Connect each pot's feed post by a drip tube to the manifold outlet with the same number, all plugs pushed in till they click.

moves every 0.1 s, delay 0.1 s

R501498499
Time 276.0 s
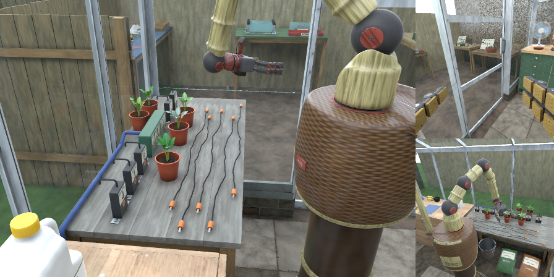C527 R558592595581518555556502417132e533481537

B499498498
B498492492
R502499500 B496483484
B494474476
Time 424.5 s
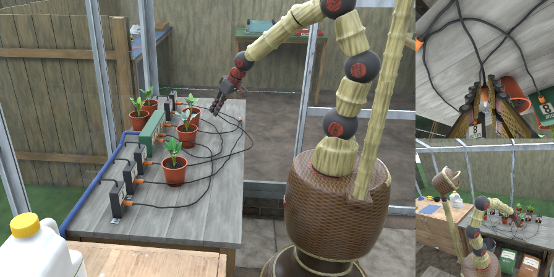C527 R505651618459588525443497418013e605530555

R484499465498484490500
R482500470497485488500
R479501475496485487500
R475501481496486487500
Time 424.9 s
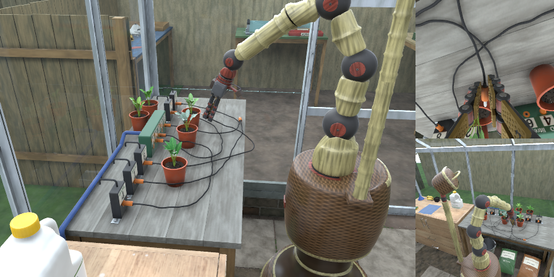C527 R498651603468593515463503407013e601530554

R472503486496486488500
R470504492496486488500
R468505496496487488500
R461507497496490490500
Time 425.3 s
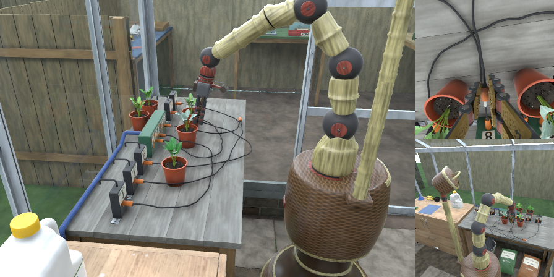C527 R485653598484599505483502401013e584534560

R456510494497494493500
R459511489499497497500
R467510485
R478506485
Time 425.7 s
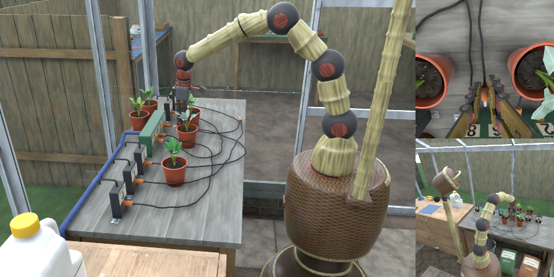C527 R466659594494600501491500400013e562545564

R486504489
R493502495
R498500499
hold
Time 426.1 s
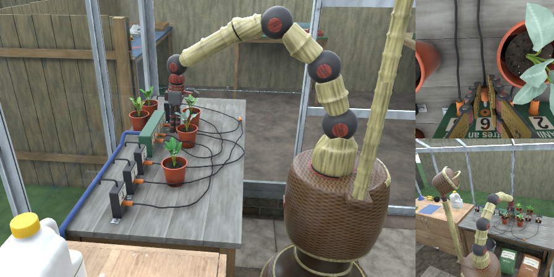C527 R462660591493600501491501400013e559547563

hold
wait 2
R501499501
hold
R502498501
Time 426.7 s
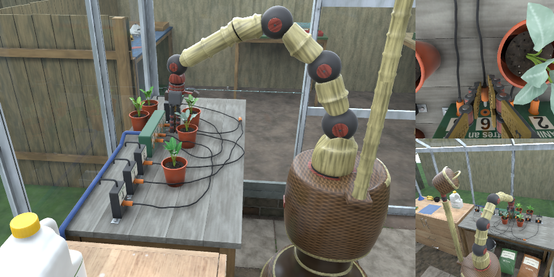C527 R462660591493600501491500400013e559547563

hold
hold
R497498500
R494498501499499500500
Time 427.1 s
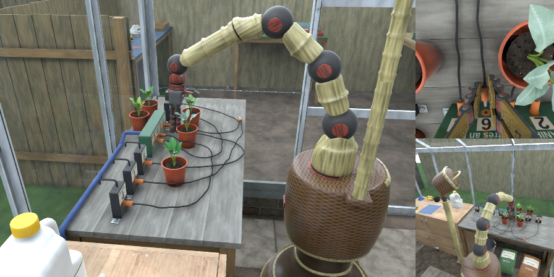C527 R462660591493600501491500400013e559547563

R493499501
R494500501
R494498500
R494497500
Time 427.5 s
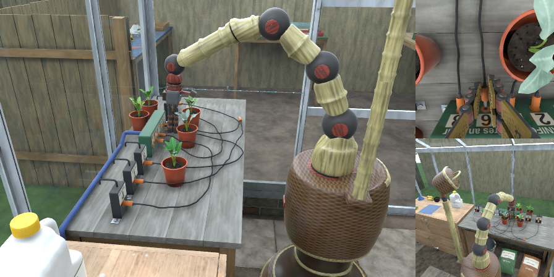C527 R459661592493600500492500400013e556549564

R494498501
R493499501
hold
hold
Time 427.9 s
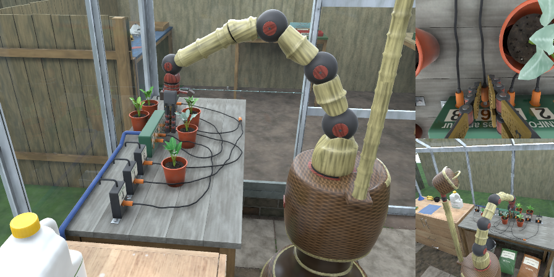C527 R457660592493600500492499400013e554550565

hold
hold
R495498500
R491497500
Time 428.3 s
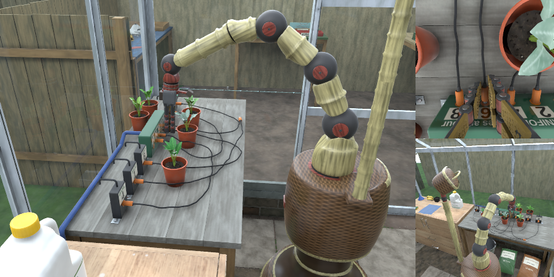C527 R456660592493600500492500400013e553551565

R488496500
R486496500
R484495500
R486495499501499503500
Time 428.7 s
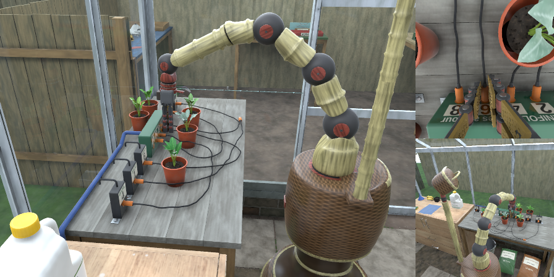C527 R454660592496600500492499400013e551553565

R487494500
R488495502
R492496501
R497497500
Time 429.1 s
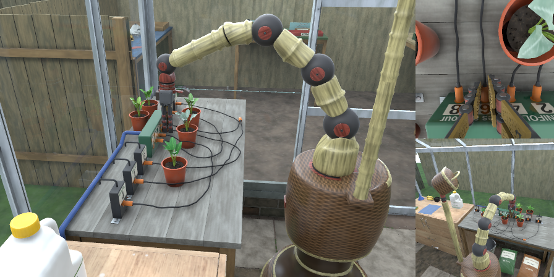C527 R454660592497600500492500400013e549554565

R501497500
R503498500500501503500
R504498500
hold
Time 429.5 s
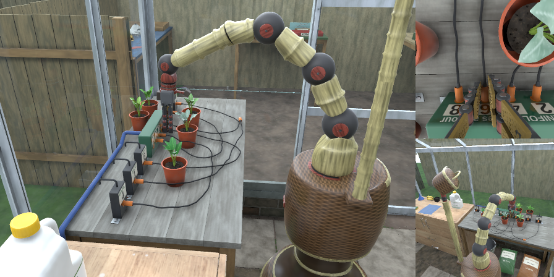C527 R454660592494600500492500400013e552552565

R503497500500500501500
hold
R503497500500500501514
hold
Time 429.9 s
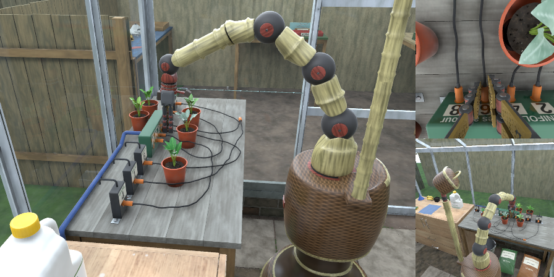C527 R454660592493600500492499400013e553551565

hold
hold
hold
hold
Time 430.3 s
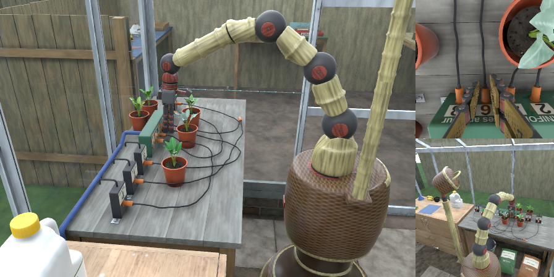C527 R455660592493600500492499400025e554551565

R501498500
R504488500
R507474500501500500525
R510461502502503504500
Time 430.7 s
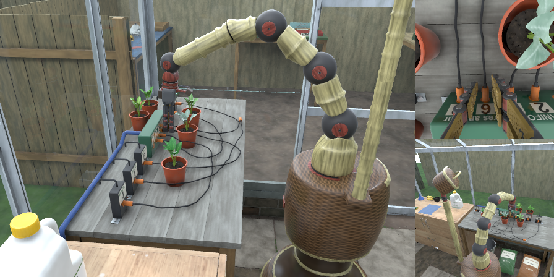C527 R456657592493600500492500400027e554550564

R513456504502506509500
R513457506503508512500
R512461506503510514500
R511466506502512515500
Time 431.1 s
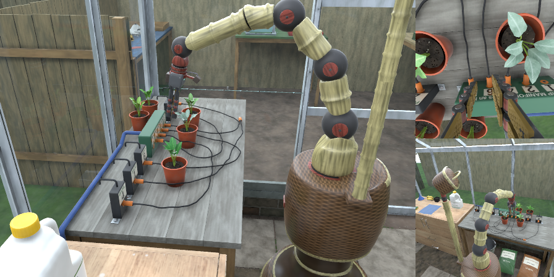C527 R460640594479598505483502402032e568541561

R512467507502512515500
R516469509501512514500
R521472511501512514500
R525477514501513515500
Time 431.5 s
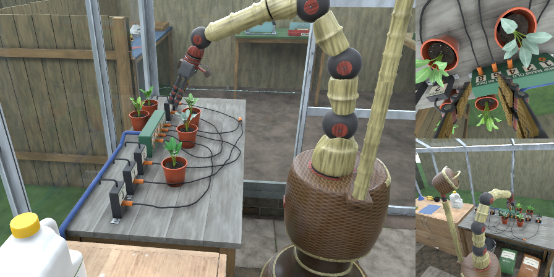C527 R467626598458590514463497407052e590531555

R529481516500513514500
R537488519499514511500
R542492522497515508500
R547496524495517504500
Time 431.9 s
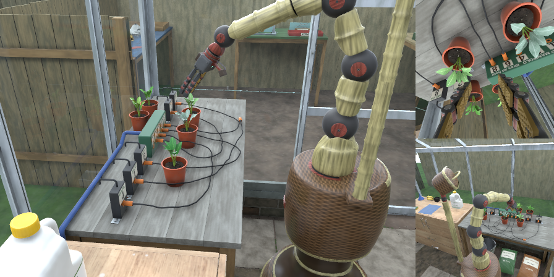C527 R479621604447582521449489415052e604528551

R549498526494518501500
R550500526494518500500
R550500526493518500500
R549500525493519499500
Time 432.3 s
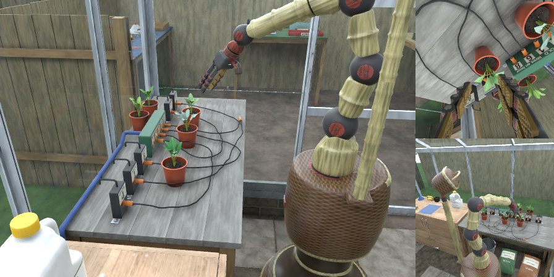C527 R499621615450582527430480432052e617527547

R547501524493518497500
R542506521492516493500
R536511518490515490500
R530517515490514489500
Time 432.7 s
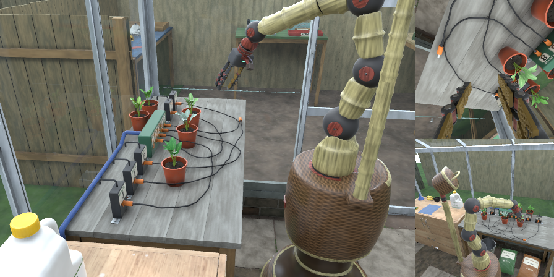C527 R518622624461588528414477454052e622527544

R527523513490513489500
R523528511490513489500
R519531509490514490500
R516535506490515490500
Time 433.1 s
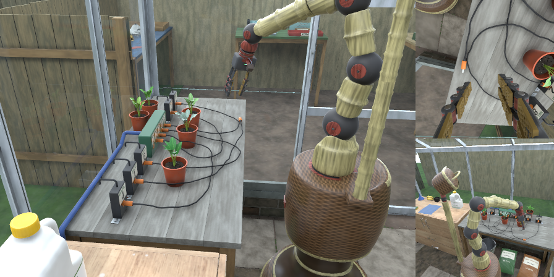C527 R528633630480596520405485474052e615527550

R513536504491514491500
R512537504493512491500
R511535503494509492500
R508529502496505495500
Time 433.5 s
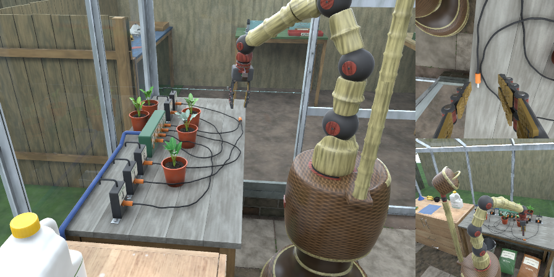C527 R533649632496599510400496495052e604530561

R505522500498502497500
R503511499500501499500
hold
hold
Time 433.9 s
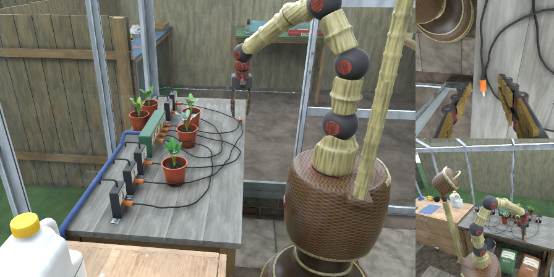C527 R535658633500600507400500498052e598532567

hold
hold
R500499499
R500499498
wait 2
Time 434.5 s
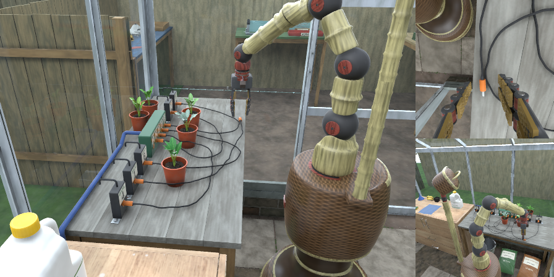C527 R535658632500600507400500498052e598532566

hold
R505504500500499500472
R508511501
R507514501
R503513500
